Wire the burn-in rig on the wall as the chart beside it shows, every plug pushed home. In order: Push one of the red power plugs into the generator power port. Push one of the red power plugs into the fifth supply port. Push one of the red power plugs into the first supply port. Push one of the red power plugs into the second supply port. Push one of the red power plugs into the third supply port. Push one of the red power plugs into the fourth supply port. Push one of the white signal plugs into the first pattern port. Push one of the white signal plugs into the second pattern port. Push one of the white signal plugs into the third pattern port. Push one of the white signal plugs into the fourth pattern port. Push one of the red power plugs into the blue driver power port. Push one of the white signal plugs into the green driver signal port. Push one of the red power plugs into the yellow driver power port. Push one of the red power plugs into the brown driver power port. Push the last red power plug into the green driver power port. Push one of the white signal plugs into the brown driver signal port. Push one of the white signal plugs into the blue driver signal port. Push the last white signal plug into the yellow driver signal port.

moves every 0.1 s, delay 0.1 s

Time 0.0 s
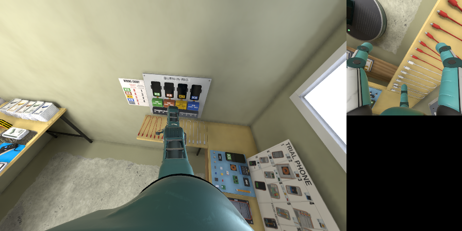C550 R497694360500600500520500598148t500416653i573542653m427542653e502612316 E511550

hold
R504500502501500494500t500506500i495497500m505497500
R509500504502499485500t500512500i490494500m510494500
R516501506505499476500i490494500m510494500
R523502507508499469500t500509500i491495500m509495500
R528502504512498466500t500506500i491495500m509495500
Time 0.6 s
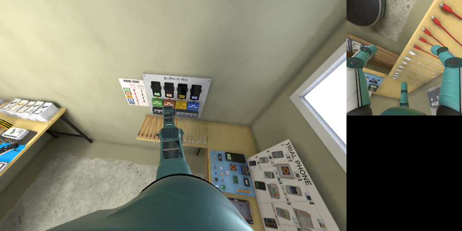C550 R504695363527596505517490598128t500427653i563536653m437536653e498613316 E511550

R532502501516497466500t500505500i491495500m509495500
R534501494517495472500t500505500i491495500m509495500
R534499487515493479500t500507500i491495500m509495500
R534498480512492484500t500508500i490495500m510495500
R535495473509490488500t500508500i490494500m510494500
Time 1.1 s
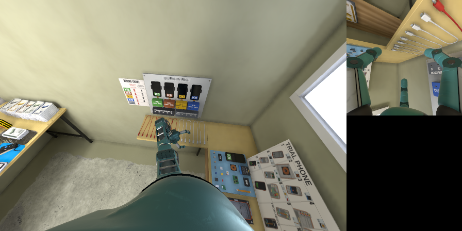C550 R522694361567567532496460592103t500437653i550529653m450529653e494631298 E511550

R536491466506489492500t500508500i490494500m510494500
R536488461502489495500t500508500i490494500m510494500
R535485459500489497500t500508500i490494500m510494500
R533484458499490498500t500508500i489494500m511494500
R532483458498491499500t500511500i489494500m511494500
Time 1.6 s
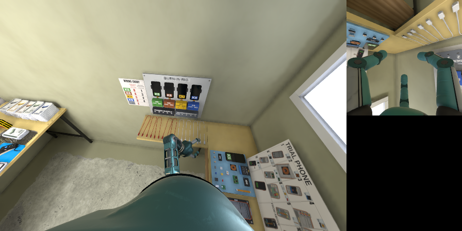C550 R541688342565557550474455586072t500449653i535520653m465520653e501647265 E511550

R530484460498492499500t500512500i489493500m511493500
R527485463499493499500t500512500i489493500m511493500
R522487469499494498500t500513499i489493499m511493499
R517490476499496498500t500513499i494497499m506497499
R510494486499498498500t500513500i495497500m505497500
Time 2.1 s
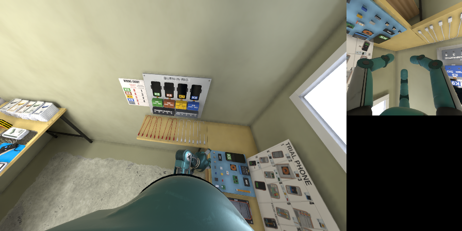C550 R555679322558558557461458582035t500467653i519511653m481511653e502649241 E511550

Rt500512500
Rt500505498i491495496m509495496
Rt500501500i499499500m501499500
Rt500503499i496498498m504498498
Rt500514495i486492492m514492492
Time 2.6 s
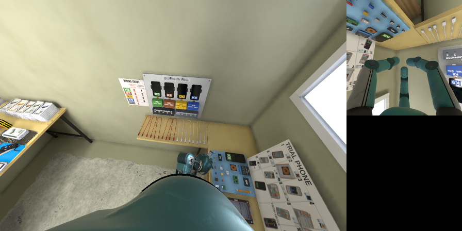C550 R557678320558558557459459582018t500478652i513508651m487508651e501649238 E511550

Rt500500501i502501501m498501501 B501500502
Rt500498502 B506500510
B514500523
Rt500499501i505503502m495503502 B523501536
B531501548
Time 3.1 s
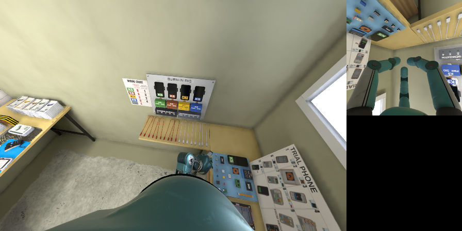C550 R557678321558557558459459582018t500481653i515508652m485508652e501649238 E511550

R499501504500499500500 B537502556
B541502565
B545503570
B547503574
B548503574
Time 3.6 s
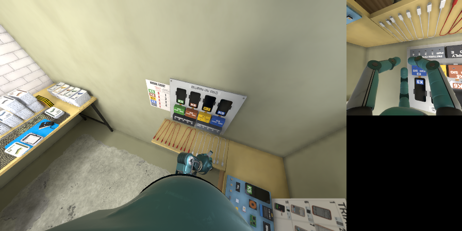C550 R556678320558557558459459581021t500481653i516509652m484509653e500649235 E511550

B547503573
B544503569
B540503562
B534502552
B527502541
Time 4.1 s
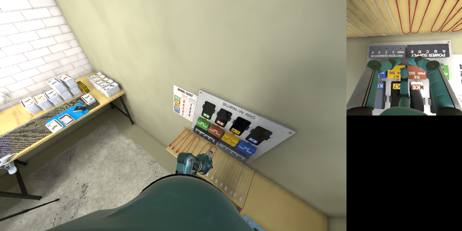C550 R556678320558557558459459582021t500481653i516509652m484509653e500649235 E511550

B520501531
B512501518
R501500498
hold
R500499497500501500500
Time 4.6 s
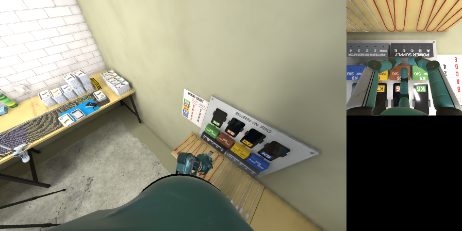C550 R557679320558557558459459582021t500481653i516509652m484509653e501649237 E511550

hold
R500500501500500500500
hold
hold
hold
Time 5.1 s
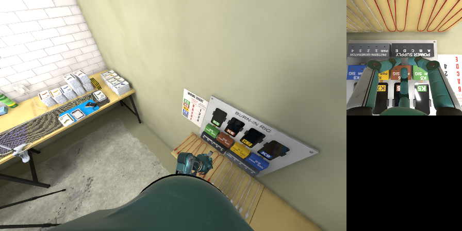C550 R557678320558557558459459582021t500481653i516509652m484509653e501649237 E511550

hold
R500503500e500503500
R500511500e500511500
R500518501e500518500
R500520500e500521500
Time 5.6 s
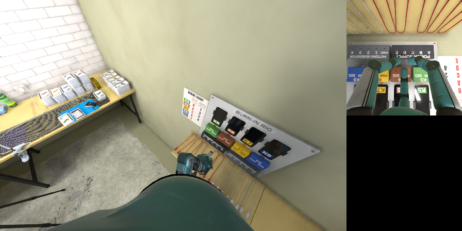C550 R557679320558557558459459582021t500481653i516509652m484509653e501648238 E511550

R500517500e500519500
R500511500e500512500
hold
R500500500
hold
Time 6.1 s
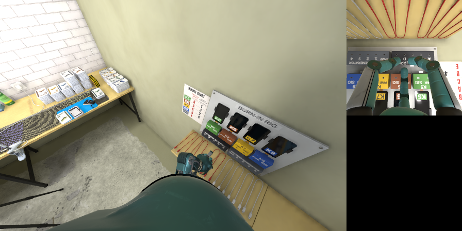C550 R557678320558557558459459582021t500481653i516509652m484509653e501649238 E511550

hold
E498500
E482503
E452509
E419515
E393519
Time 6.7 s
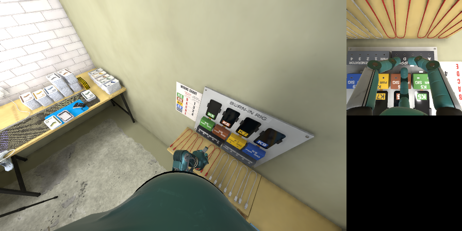C551 R547678326551557564450459577021t500481653i516509652m484509653e500648238 E504551

E384521
E393519
E419515
hold
hold
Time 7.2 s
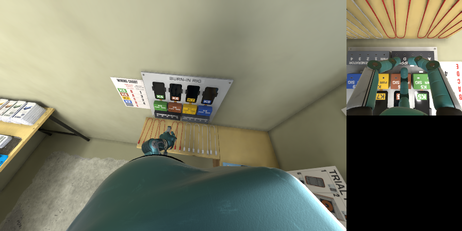C557 R492677338511557581418459540021t500481653i516509652m484509653e498647239 E473557

hold
hold
hold
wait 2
R501499499502507507500
R502498498503515514500
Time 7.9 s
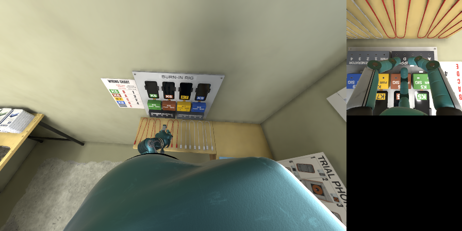C557 R488676338507557582416459536021t500481653i516509652m484509653e498647239 E470557

R504498497505521520500
R506499496507526523500
R508500495507528524500
R508499494507529524500
R509499494506530524500
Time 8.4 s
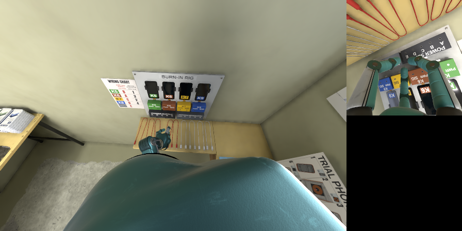C557 R491676336521553582457430557021t500481653i516509652m484509653e497647240 E470557

R509500495505530524500
R510499495504530524500
R509499495503530524500
R509499495502530523500
R509499494501531523500
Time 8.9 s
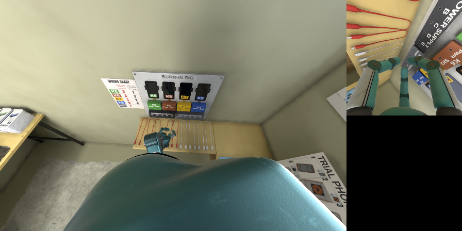C557 R496675332540560569526420554021t500481653i516509653m484509653e496647242 E470557

R508499494499531523500
R508500495498530523500
R509503494497530522500
R510505494496531522500
R511510494493532521500
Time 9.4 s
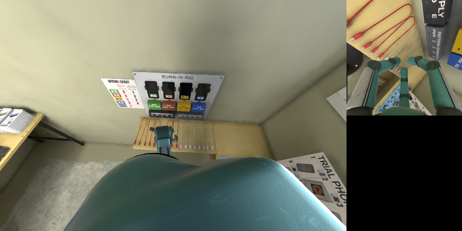C557 R501676328543580543581445522021t500481653i516509653m484509653e494647247 E470557

R511515494491532520500
R510521494489531519500
R509526494488530518500
R508529495487529517500
R507530496487526516500
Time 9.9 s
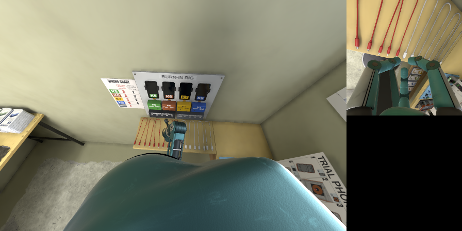C557 R506686324523597505594479473021t500481653i516509653m484509653e496647254 E470557

R505527497489520513500
R504521498493515510500
R502511499497508506500
R500503500499502502500
hold
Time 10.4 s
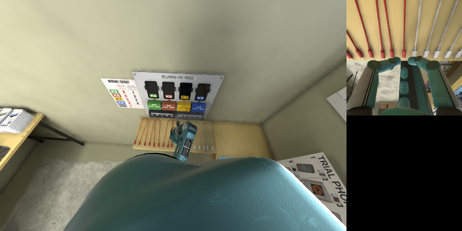C557 R508699322498599484583492444021t500481653i516509653m484509653e499646260 E470557

hold
R500512499
R500523500
R500521500500501500500
R500514500
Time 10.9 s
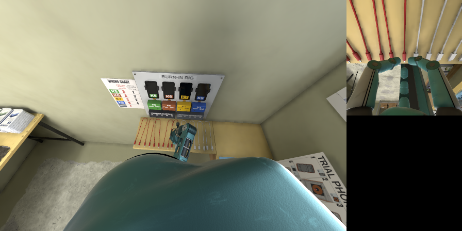C557 R508704322498599483583492444021t500481653i516509653m484509653e499646260 E470557

R500509500
R500505500
R500504499
R500504498
hold
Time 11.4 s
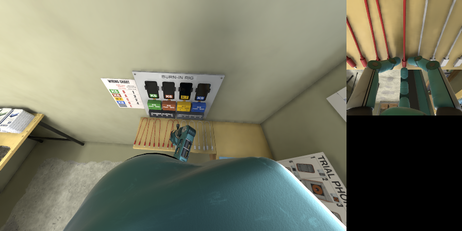C557 R508709322498599484582492444021t500481653i516509653m483510653e499646260 E470557

hold
R500502500
Rm501499500
Rt500503500i498499500m501500500
Rt500505500i496497500m500500501
Rt500505500m499500500
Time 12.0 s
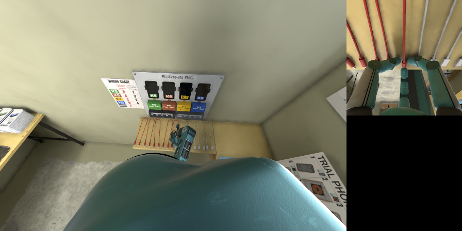C557 R508709321498599484582492444019t500483653i515509653m483510652e499646260 E470557

Rt500505500i495497500
Rt500501499i499499499m502499499
Rt500503498i495497497m507496497
Rt500504498
R500501500t500505498i493496497m508495497
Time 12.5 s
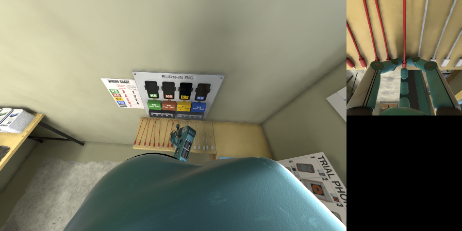C557 R508709321498599484582492444015t500486652i512507652m483510652e499646260 E470557

R500497500i494497497
R500493500i494497497
R500487500t500505497i493496496
R500482501500499499500t500507496i491495495
R499479502503492495500i490494495m504497498
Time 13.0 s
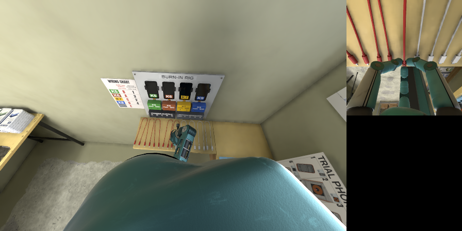C557 R508705321499599484582492444011t500487652i512507652m488507651e499646259 E470557

R499476503507484490500t500508496i490494494m505497497
R500473506509476486500t500509496i489493493m506496497
R500472509511470484500i488492492m507496496
R500475511511468484500
R501480513510468483500t500509495i489492493
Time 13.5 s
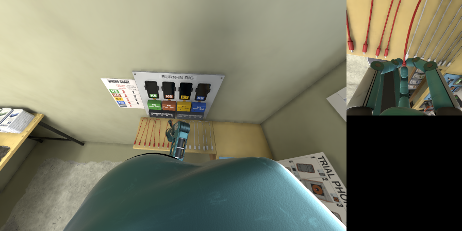C557 R508691325524597505595477478010t500488652i511506651m488507650e497647257 E470557

R502486514508467483500i489492493
R502491514507467482500i489492493
R502495514505467481500i489492493
R502498514503468480500i489491494
R502500514502468480500i489491494
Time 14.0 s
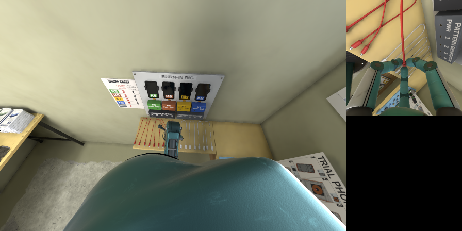C557 R510685334542582539578446531009t500488651i511506651m488507650e495647254 E470557

R503501514501467480500i489491493m506496497
R503501514499468479500i489491493
R503502514498468479500i489490493
R502502514497468479500t501510495i488490492m507495496
R502503513496468479500i489490493m506496497
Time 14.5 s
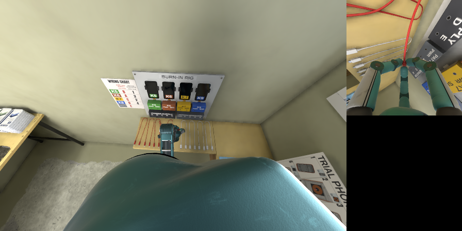C557 R512685342539566564521426564009t500488651i511506652m488507651e494647252 E470557

R502503514495468480500t501511494i488489491m508495495
R502503515494468480500t501512494i486488490m510494495
R502503517493468480500t501514492i484487488m512493493
R502503518493469481500t501514493i485487489
R503503518493470482500t501514493i485486489
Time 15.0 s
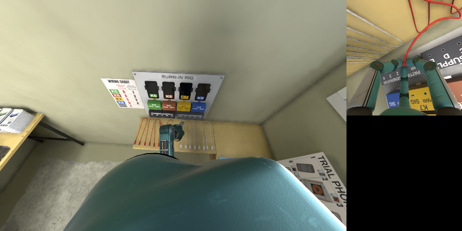C557 R513687351520563575453439564009t500488651i511506651m488507651e494647253 E470557

R503503517494473482500t501513493i485486489
R502502514495478485500t501513493i485486489
R501502511496484489500t501514493i485486489
R501501507499491493500t501512494i487487491m508495496
Rt501510495i490489492m504497497
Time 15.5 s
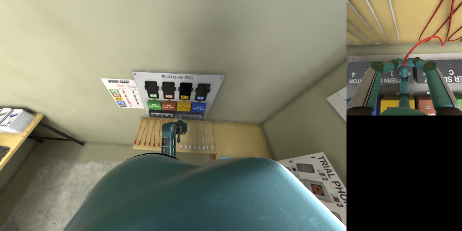C557 R514688359506567574417462541009t500488651i511506651m488507651e494646258 E470557

R500500499500500500500t501510495i490489493m504497498
Rt501510495i489489492m504497498
Rt501510495i489488492m504497498
Rt501510495i489488492m504497498
R500500504500501500500t501510495i489488492m504497498
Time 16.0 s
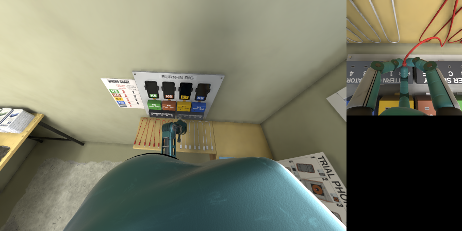C557 R514688359505567574416463540009t500488651i511506651m488507651e494646258 E470557

R500499508500502500500t501510495i489488492m504497498
R500499508t501510495i489488492m504497498
R500500506t501511495i489488492m504497498
R500500504t501511495i489488492m504497498
R500499503t501511494i489488491m503497498
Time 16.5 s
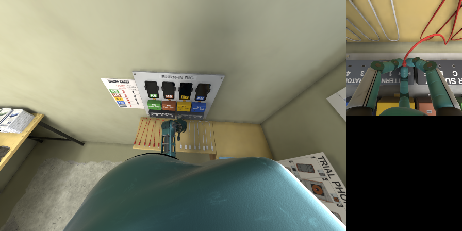C557 R514688362507567574417463541009t500488652i511506651m488507651e494646261 E470557

Rt501511494i489487491m503497498
R500499502t501512493i488486490m505497497
R500498502503500500500t501513492i486485489m507495496
R500498501507500500500t501515492i485484488m509494495
R500498500512500499500t501515492i484484488m509494495
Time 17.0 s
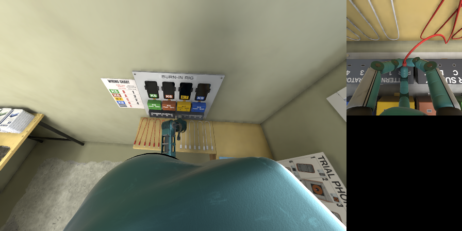C557 R514687363507565576417462540009t500488651i511506651m488507650e494646261 E470557

R500498500516500499500t501514492i485484488m508494495
R500498500513500499500t501513493i486484489
R500500500t501513493i487484489m502498499
Rt501511494i489485491m498501502
Rt501512494i489486491m497501502
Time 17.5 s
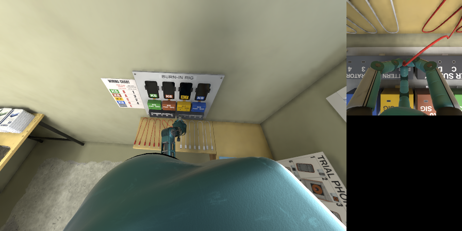C557 R514687363508550586416457533005t500488651i511506651m493504648e494647254 E470557

Rt502514492i486484489m500499500
R500500501503500500500t502520488i479480482m508494495
R499501501506501500500t502523486i476478479m512492492
R499502501506501500500t502523485i475478477
R500502503504500500500t502523485i475478477m510493493
